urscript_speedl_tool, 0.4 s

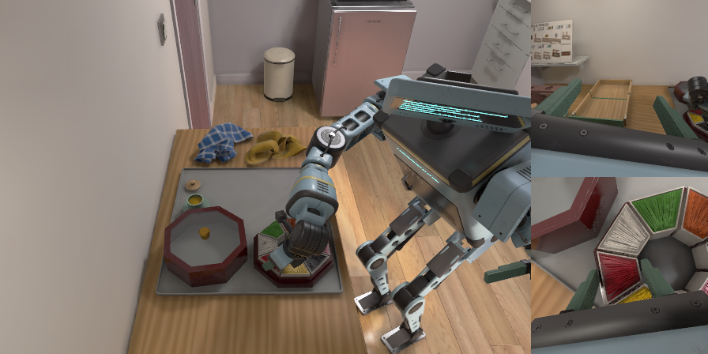R 33 913 670, -35 87 35, 70 0 72, 64. L 412 582 347, -97 7 -21, -18 30 94, 110. Base. Camera 970, 0 67 74, 100 0 0

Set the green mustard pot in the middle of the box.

speedl(in_tool([0.050, 0.000, -0.036, 0.03, 0.00, -0.06]), a=5) # right
rq_move(108) # right
speedl(in_tool([0.000, 0.000, 0.000, 0.00, 0.00, 0.00]), a=5) # left
rq_move(0) # left
set_base([0.000, 0.000, 0.000])
